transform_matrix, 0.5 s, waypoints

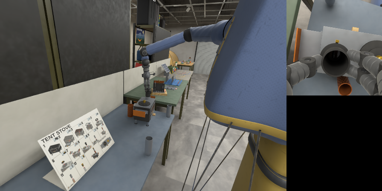R 707 -594 309, -16 -3 -99, -26 97 2, 40, tips 0 -31 176, 15 31 178, -15 32 178. Base. Camera 182 664 721, 39 -85 -34, -90 -43 5
matrix: -0.952 -0.261 -0.161 0.707 -0.260 0.965 -0.027 -0.594 0.162 0.016 -0.987 0.309; gripper: 0.040; thumb: 0.000 -0.031 0.176; index: 0.015 0.031 0.178; middle: -0.015 0.032 0.178
base: 0.000 0.000 0.000

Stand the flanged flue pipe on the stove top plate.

matrix: -0.952 -0.261 -0.161 0.706 -0.260 0.965 -0.027 -0.594 0.162 0.016 -0.987 0.297; gripper: 0.026; thumb: 0.000 -0.006 0.167; index: 0.015 0.010 0.172; middle: -0.015 0.010 0.172
